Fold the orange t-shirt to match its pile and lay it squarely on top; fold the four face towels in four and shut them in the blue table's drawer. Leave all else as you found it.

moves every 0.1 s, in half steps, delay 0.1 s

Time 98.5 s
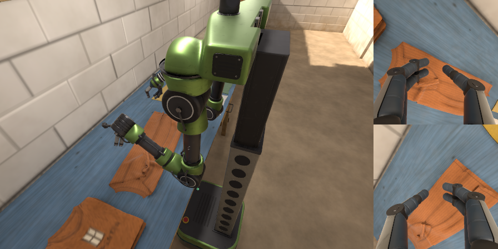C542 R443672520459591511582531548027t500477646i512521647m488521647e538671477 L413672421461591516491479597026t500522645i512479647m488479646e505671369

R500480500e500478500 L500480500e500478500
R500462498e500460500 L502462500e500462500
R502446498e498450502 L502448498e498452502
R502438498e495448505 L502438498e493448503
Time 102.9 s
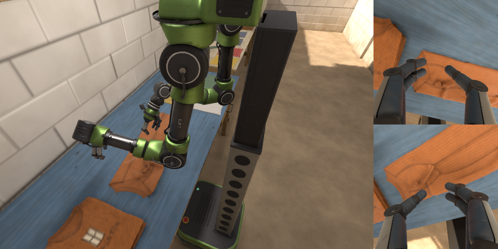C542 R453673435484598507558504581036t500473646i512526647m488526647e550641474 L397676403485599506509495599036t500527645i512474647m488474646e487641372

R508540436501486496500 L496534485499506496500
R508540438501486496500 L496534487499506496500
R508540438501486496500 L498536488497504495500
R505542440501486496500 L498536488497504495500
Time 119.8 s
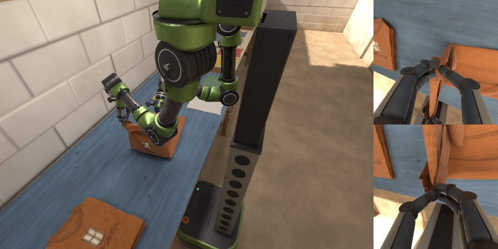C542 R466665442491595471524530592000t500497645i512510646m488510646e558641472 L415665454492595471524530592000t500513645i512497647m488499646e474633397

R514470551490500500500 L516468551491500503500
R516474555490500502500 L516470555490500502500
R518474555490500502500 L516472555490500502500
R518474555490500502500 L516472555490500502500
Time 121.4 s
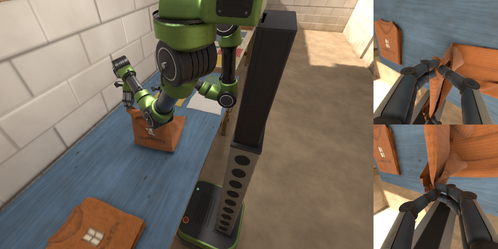C542 R470656458489591461523541588000t500497645i512510646m488510646e557641468 L419656470490591461523540589000t500513645i512498647m488499646e470626412

hold
hold
hold
hold
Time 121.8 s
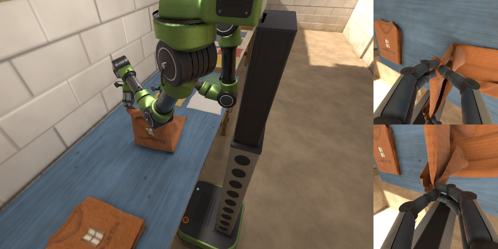C542 R470656458489591461523541588000t500497645i512510646m488510646e557641468 L419656470490591461523540589000t500513645i512498647m488499646e470626412

hold
hold
hold
hold
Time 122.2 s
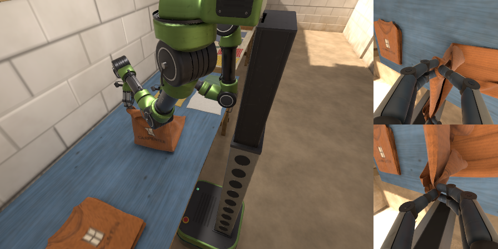C542 R470656458489591461523541588000t500497645i512510646m488510646e557641468 L419656470490591461523540589000t500513645i512498647m488499646e470626412

hold
hold
hold
hold
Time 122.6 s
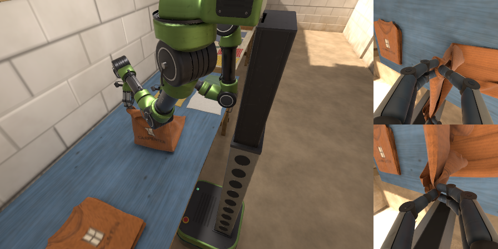C542 R470656458489591461523541588000t500497645i512510646m488510646e557641468 L419656470490591461523540589000t500513645i512498647m488499646e470626412

hold
hold
hold
hold
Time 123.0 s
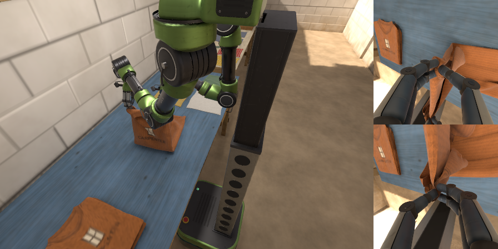C542 R470656458489591461523541588000t500497645i512510646m488510646e557641468 L419656470490591461523540589000t500513645i512498647m488499646e470626412

hold
hold
hold
hold
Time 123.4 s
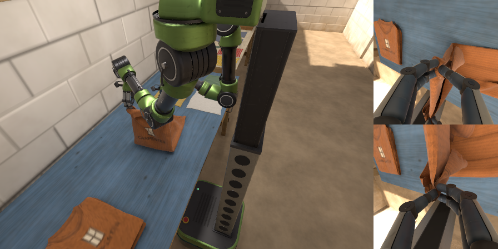C542 R470656458489591461523541588000t500497645i512510646m488510646e557641468 L419656470490591461523540589000t500513645i512498647m488499646e470626412

hold
hold
hold
hold
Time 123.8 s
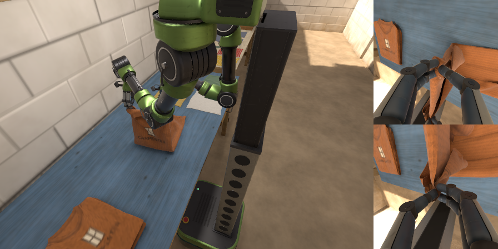C542 R470656458489591461523541588000t500497645i512510646m488510646e557641468 L419656470490591461523540589000t500513645i512498647m488499646e470626412

hold
R501502496 L501500496
R501502494 L501500494 B501498500
R500502490 L500500490 B501496500
R500502486 L500502486 B502494500
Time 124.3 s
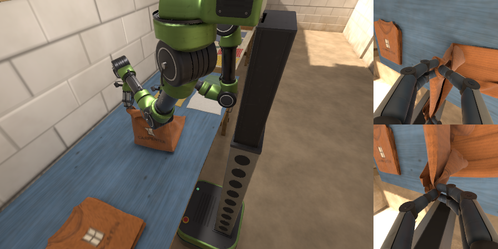C542 R470656458489591461523541588000t500497645i512510646m488510646e557641468 L419656470490592461523540589000t500513645i512498647m488499646e470626412

R501502482 L501502482 B502492500
R500500476 L500502476 B503489500
R498500471 L498500471 B503488501
R499500467 L499500467 B504487501
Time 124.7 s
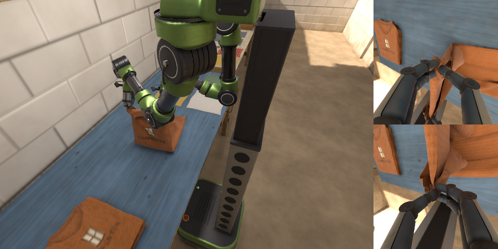C542 R470656458489591461523541588000t500497645i512510646m488510646e558641473 L420656471490591461523540589000t500513645i512498647m488499646e472628414

R499502465 L497500465 B504486500
R498502461 L498502461 B505485500
R498502461 L498502463 B505485500
R498500461 L498502461 B505484500
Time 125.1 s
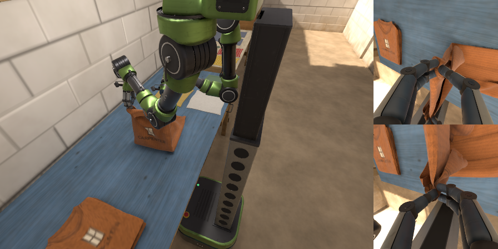C542 R470656458489591461523541589000t500497645i512510646m488510646e560640481 L419656471490592461523540589000t500513645i512498647m488499646e473630416

R498500461 L498502461 B504484500
R500500462 L498500461 B504485501
R500502464 L498500463 B504486501
R498502463 L498500463 B504486500
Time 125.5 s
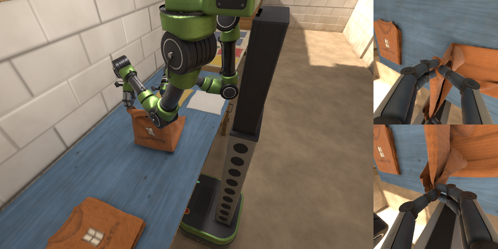C542 R470656458489591461522541589000t500497645i512510646m488510646e561640489 L420656471490591461523540589000t500513645i512498647m488499646e475632419

R497502467498502500500 L497502469 B504487500
R498500473 L500502474 B503489500
R500500476 L500502476 B503491500
R499500480500500500500 L501500480500502500500 B502493500
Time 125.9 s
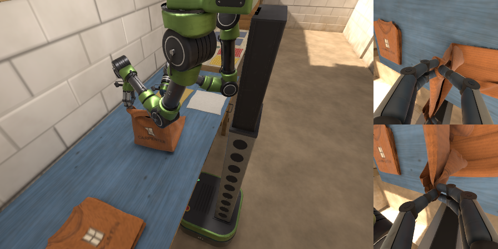C542 R470656459489591460523541588000t500497645i512510646m488510646e562640495 L420656471490591461523540589000t500513645i512498647m488499646e477633421

R501502484 L501500484 B502495500
R500502490
hold
hold
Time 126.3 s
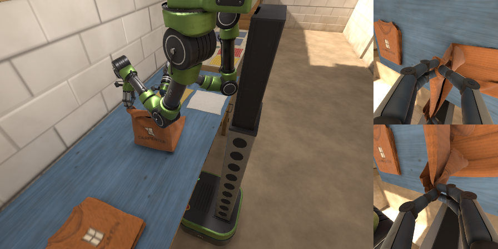C542 R470656458490591460523541588000t500497645i512510646m488510646e561641496 L419656471489592461523540588000t500513645i512498647m488499646e477633421

hold
hold
hold
hold
hold
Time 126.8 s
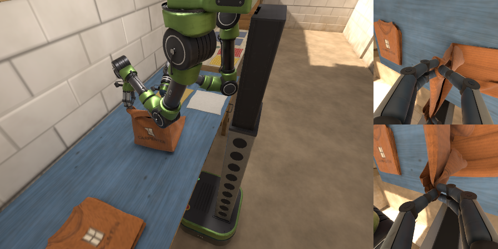C542 R470656458489591460523541588000t500497645i512510646m488510646e561641496 L419656471489591461523540588000t500513645i512498647m488499646e477633421

hold
R506514515498500502500 L506514515498500502500
R511526532496500501500 L511528532496500501500
R513538545494500501500 L515538545492500501500
R515540547494500501500 L515540549491500503500
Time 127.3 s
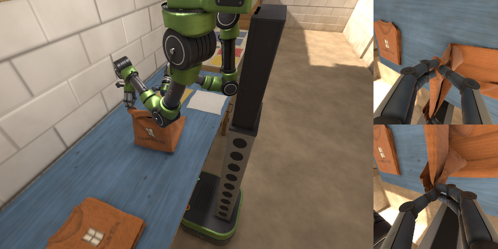C542 R471660462489590458523543587000t500497645i512510646m488510646e564640495 L421660475489590459523543587000t500513645i512498647m488499646e477633423

R515540547494500501500 L515540549491500503500
R513538547493500503500 L513540547493500503500
R512538542493500503500 L514538541496500501500
R512536538 L512534538496500501500
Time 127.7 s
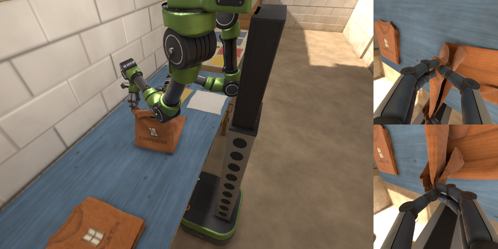C542 R473666470488588454522547585000t500497645i512510646m488510646e567639492 L423666483488588454523547585000t500513645i512498647m488499646e477631428

R511534534496500501500 L511534534496500501500
R511534534496500501500 L511534534496500501500
R511534534494500501500 L511534534495500503500
R511534534 L511534534495500503500
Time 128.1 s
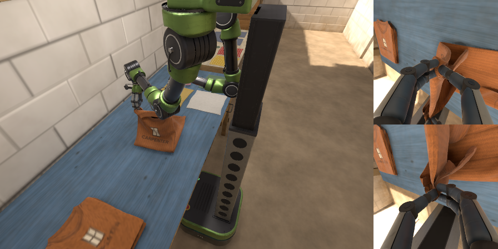C542 R475672476487586451522550583000t500497645i512510646m488510646e567639489 L424672489488586451522550584000t500513645i512498647m488499646e477629432

R511534534496500501500 L511532534496500501500
R511534534496500501500 L511532534496500501500
R511536536494500501500 L511536536494500501500
R512540538494500501500 L512538538493500503500
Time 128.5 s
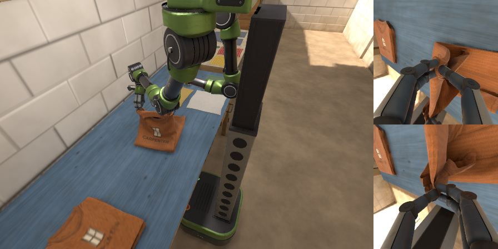C542 R476677482486585448522553582000t500497645i512510646m488510646e565639487 L426678495487585448521553582000t500513645i512498647m488499646e476626437

R512542540491500503500 L512540540491500503500
R514542541491500503500 L514542543491500503500
R512542542491500503500 L514542543491500503500
R512540540492500501500 L512540540493502503500
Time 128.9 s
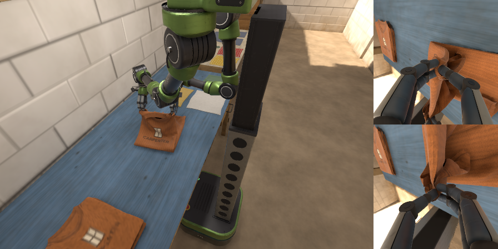C542 R478684490485581444521558579000t500497645i512510646m488509646e561640486 L428685502486581443520559578000t500513645i512498647m488499646e475621446

R508528528 L508528528
hold
L504504503500500500500
R503502496 L502500498
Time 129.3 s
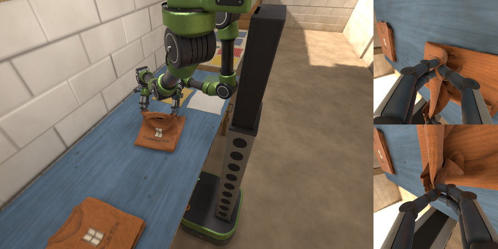C542 R479688493485580442521560577000t500497645i512510646m488509646e558640487 L429688506485580442521560577000t500513645i512498647m488499646e474617450

hold
hold
hold
hold
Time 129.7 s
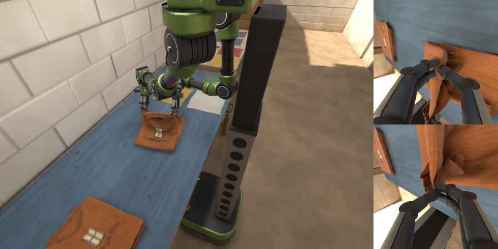C542 R479688493485580442521560577000t500497645i512510646m488509646e558640487 L429688506485580442521560577000t500513645i512498647m488499646e474617451

R500502498 L501500496
R501502496 L501500494 B500499500
R499502494 L499500494 B500498500
R499502492 L499502492 B500496500
R500500490 L500502490 B501495500
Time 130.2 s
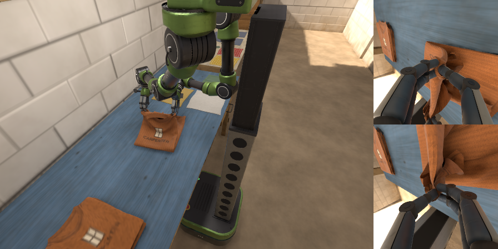C542 R479688493485580442521560577000t500497645i512510646m488509646e559640488 L429688506485580442521560577000t500513645i512498647m488499646e474617451

R498500488 L498502488 B501495500
R496500485 L496502485 B501494500
R495502483 L495500483 B500493500
R497502481 L497500481 B501492500
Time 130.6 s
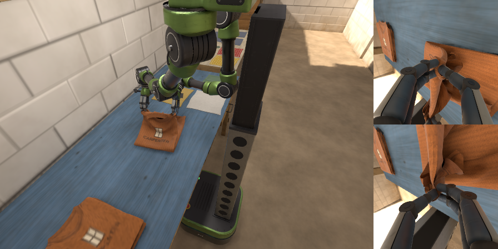C542 R479688493485580442521560577000t500497645i512510646m488509646e560640490 L429688506485580442521560577000t500513645i512498647m488499646e475619451

R497502479 L497500479 B501492500
R496500477500500502500 L496502477 B501491500
R494502475 L492502474 B500490501
R494500473 L492500474 B501489501
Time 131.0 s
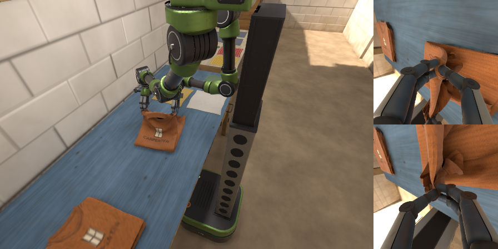C542 R479688493485580442521560577000t500497645i512510646m488509646e563640494 L429688506485580442521560577000t500513645i512498647m488499646e477621451

R494502471 L494500471 B501488500
R492500470 L492502470 B501488500
R491502470 L491502468 B501487500
R491502466 L491502466 B502486500
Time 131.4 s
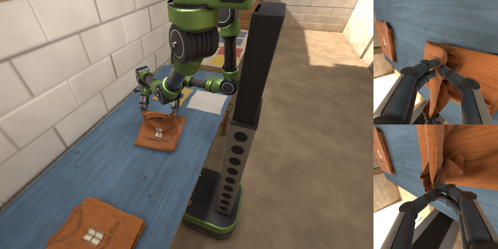C542 R479688493485580442520560577000t500497645i512510646m488509646e566640499 L429688506485580442520560577000t500513645i512498647m488499646e479624452

R491502464 L491500466 B502485500
R491502464 L491502466 B501485500
R489500464 L489502464 B501485500
R490500462 L490500462 B501484501
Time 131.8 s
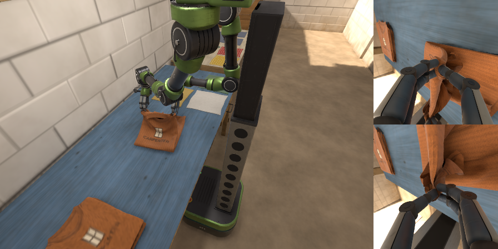C542 R479688493485580442520560577000t500497645i512510646m488509646e570640506 L429688506485580442520560577000t500513645i512498647m488499646e482627454

R490500460 L490500460 B502484501
R490502460 L490500460 B502483500
R490502460 L488502458 B502483500
R488502460 L488502460 B501483500
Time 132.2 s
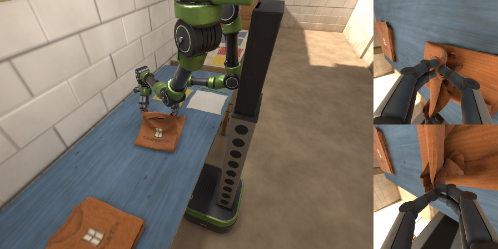C542 R479688493485580442520560577000t500497645i512510646m488509646e572640515 L429688506485580442520560577000t500513645i512498647m488499646e485630455

R488500458 L488502458 B501483500
R489500456 L489500456 B501482500
R489500456 L489500456 B502482501
R488502458 L488502458 B502482501
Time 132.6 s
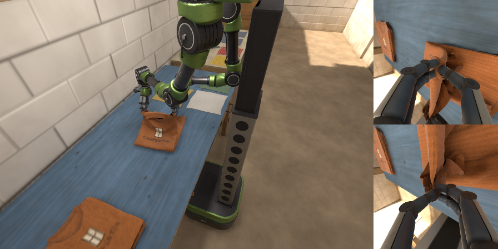C542 R479688493485580442520560577000t500497645i512510646m488509646e575640524 L429688505485580442520560577000t500513645i512498647m488499646e488632458

R488502458 L488502458 B502482500
R488502458 L489502456 B502482500
R488502458 L489500456 B502482500
R488500458 L488500458 B501482500
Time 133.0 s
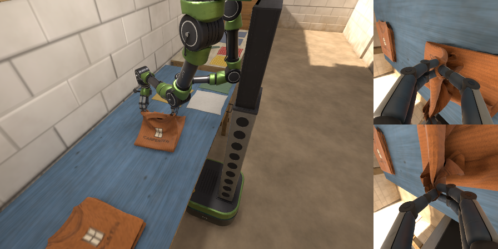C542 R478688493485580442520560577000t500497645i512510646m488509646e575640534 L428688505485580442520560577000t500513645i512498647m488499646e491634460

R488502458 L488502458 B501482500
R490500458 L488502460 B501482501
R490502458 L488502458 B502483501
R488500458 L488502460 B502483500
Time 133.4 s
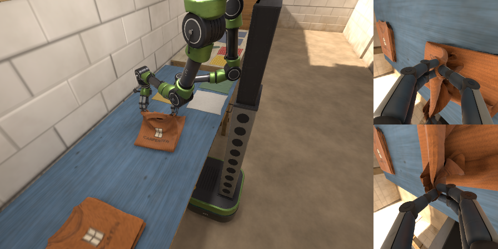C542 R479688492485580442520560577000t500497645i512510646m488509646e576640543 L428688505485580442520560577000t500513645i512498647m488499646e495635463

R488502460 L488500460 B502483500
R490502460 L490502460 B501483500
R491502464 L492500462 B501484500
R492500462 L492500462 B501485500
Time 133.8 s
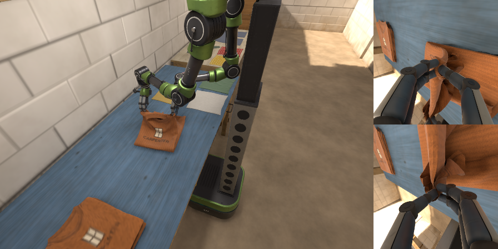C542 R478688492485580442520560577000t500497645i512510646m488509646e575641550 L428688505485580442520560577000t500513645i512498647m488499646e498636467

R489500464 L489500464 B502486501
R489502464 L489502464 B502486501
R491502466 L491502466 B501486500
R493502469 L492502470 B501487500
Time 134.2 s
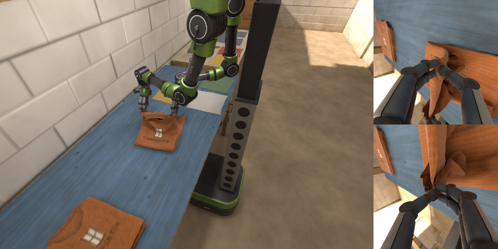C542 R478688492485580442520560577000t500497645i512510646m488509646e573641556 L428688504485580442520560577000t500513645i512498647m488499646e500637470

R494500471 L494500471 B501488500
R494500473 L494502471 B501488500
R492502474 L492502472 B501489500
R494502475 L494502475 B501490500
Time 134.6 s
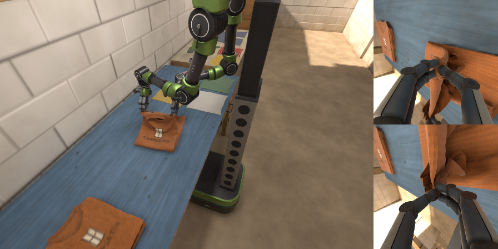C542 R478688492485580442520560577000t500497645i512510646m488509646e572641561 L428688504485580442520560577000t500513645i512498647m488499646e502638472

R494502477 L493500479 B501491500
R495500479 L495500479 B501491500
R497500481 L495500481 B501492500
R497502483 L497502483 B500493500
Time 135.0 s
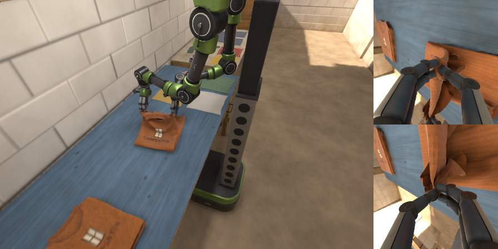C542 R478688491485580442520560577000t500497645i512510646m488509646e571642564 L428688504485580442520560577000t500513645i512498647m488499646e504638475

R498502486 L496502485 B500494500
R498502488 L498502488 B501495501
R500500490 L498500490 B501496501
R497500491 L499502492
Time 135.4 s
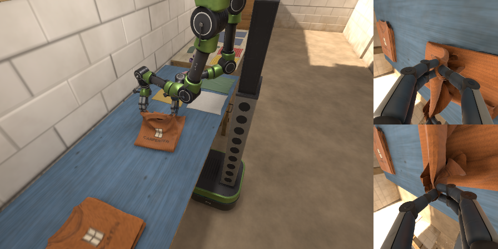C542 R478688491485580442520560577000t500497645i512510646m488509646e570642566 L428688504485580442520560577000t500513645i512498647m488499646e505638476

B500498499
R501502494 L501500496
L500500498
hold
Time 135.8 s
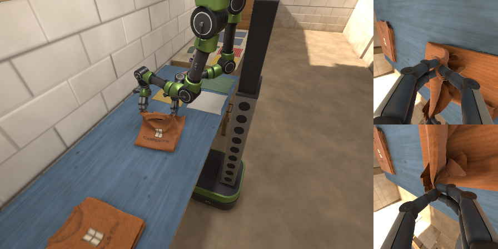C542 R478688491485580442520560577000t500497645i512510646m488509646e570642566 L428688504485580442520560577000t500513645i512498647m488499646e505638476

hold
hold
hold
R506504515498500500500 L506504515498500502500
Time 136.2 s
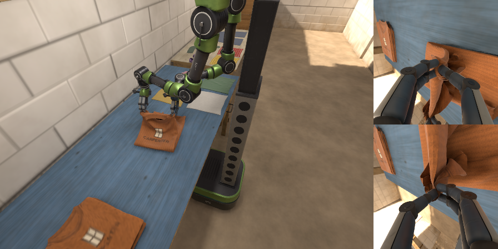C542 R478688491485580442520560577000t500497645i512510646m488509646e570642566 L428688504485580442520560577000t500513645i512498647m488499646e505638476

R509506530496500501500 L509506530496500501500
R514510543 L514508543496500501500
R513510547496500501500 L515508547496500501500
R513510547494500501500 L515508547496500501500
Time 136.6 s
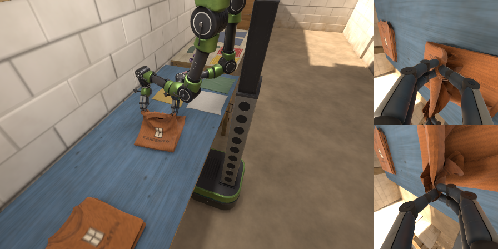C542 R479689496484579440520562576000t500497645i512510646m488509646e573641567 L429689509485578440520562576000t500513645i512498647m488499646e504638479

R513510545494500501500 L513510545494502501500
R513510545494500501500 L511510544
R513510545496500501500 L513510545496500501500
R513510545496500501500 L513510545495500503500
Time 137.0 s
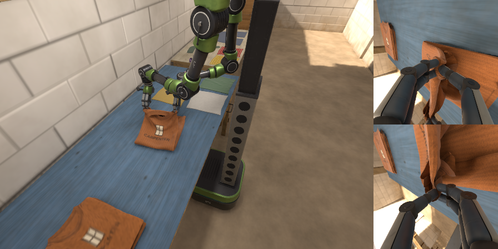C542 R481690504484576437519565574000t500497645i512510646m488509646e577641567 L431690516484576437520565574000t500513645i512498647m488499646e502636483

R514510543496500501500 L513510545495500503500
R512516540494500501500 L512516540493500503500
R511524536494500501500 L513522536494500501500
R509530532493500503500 L509528534494500501500
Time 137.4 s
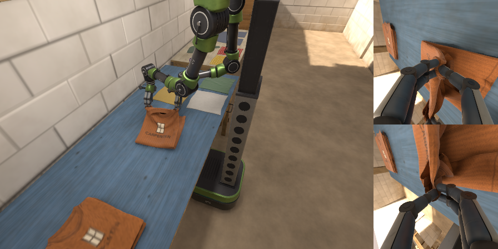C542 R483692511483574435519567571000t500497645i512510646m488509646e579641566 L433692524483574435518568571000t500513645i512498647m488499646e500635488

R509532530493500503500 L509530532494500501500
R509530532494500501500 L509530532494500501500
R509530532494500501500 L511530530494500501500
R509530532494500501500 L509530532495502503500
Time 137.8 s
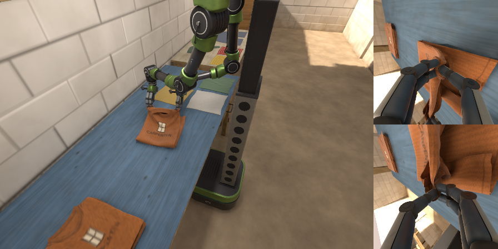C542 R485697517482571432518571568000t500497645i512510646m488509646e579641565 L434697530483571431518571568000t500513644i512498647m488499646e498632494

R509532530494500501500 L509530530495502503500
R508534526496500501500 L508532528496500501500
R507538521496500501500 L509536522496500501500
R507538519 L507538519
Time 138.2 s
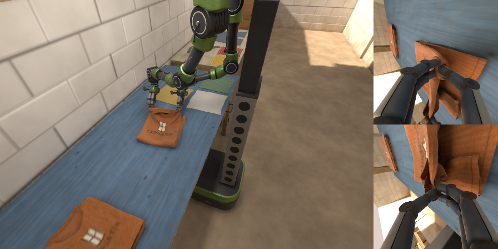C542 R486702522482568429518573566000t500497645i512510646m488509646e577641564 L436702535482568429517573566000t500513644i512498647m488499646e496629499

R505540519498500502500 L507540517498500502500
R507540517498500502500 L505540517498500502500
R505538517498500502500 L505538517496500501500
R504526511 L504526513
